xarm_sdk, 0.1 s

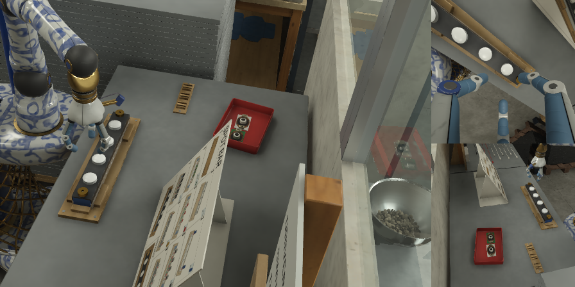R 327 -324 173, 0 -1 -100, 6 -100 1, 59, tips 0 -38 146, 33 19 147, -32 19 147. Base. Camera 653 -1353 1110, 0 76 -65, 99 8 10
arm.set_servo_cartesian([326.7, -323.8, 172.7, 179.6, -0.2, 3.6])
arm.set_gripper_position(355)
arm.move_thumb(0.0, -37.6, 146.4)
arm.move_index(32.8, 18.8, 146.8)
arm.move_middle(-32.4, 19.0, 146.5)
base.move(0.0, 0.0, 0.0)

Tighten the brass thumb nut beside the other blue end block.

arm.set_servo_cartesian([326.7, -324.2, 172.2, 179.7, -0.1, 3.4])
arm.set_gripper_position(357)
arm.move_thumb(0.0, -37.2, 146.4)
arm.move_index(32.1, 18.3, 146.9)
arm.move_middle(-32.0, 19.0, 146.6)
base.move(-0.1, -0.1, 0.0)
